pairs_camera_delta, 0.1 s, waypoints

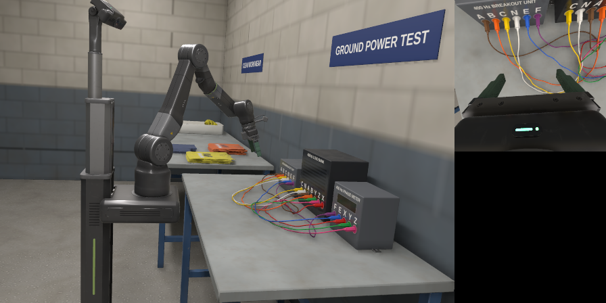R 141 1 1879, 27 94 23, 19 18 -97, 110. Base. Camera 1370, 7 -98 -17

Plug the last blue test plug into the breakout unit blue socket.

done
